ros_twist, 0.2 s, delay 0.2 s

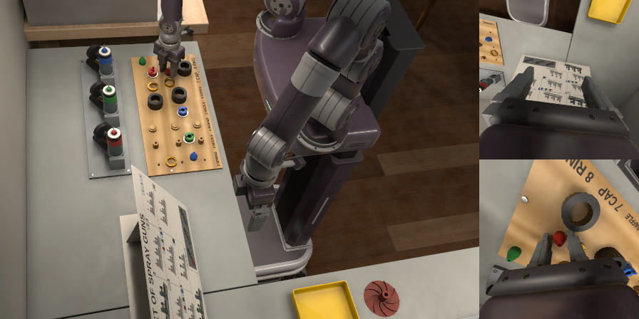R 338 -364 15, 0 0 -100, -71 70 0, 33. L 283 364 358, 0 1 -100, 0 100 1, 94. Base. Camera 563 840 1315, -25 -51 -82, -96 22 15

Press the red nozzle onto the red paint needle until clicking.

right_twist: {linear: {x: 0.002, y: 0.003, z: 0.040}, angular: {x: -0.03, y: -0.01, z: -0.04}}
right_gripper: {position: 0.010}
left_twist: {linear: {x: 0.000, y: 0.000, z: 0.000}, angular: {x: 0.00, y: 0.00, z: 0.00}}
left_gripper: {position: 0.094}
cmd_vel: {linear: {x: 0.000, y: 0.000}, angular: {z: 0.00}}
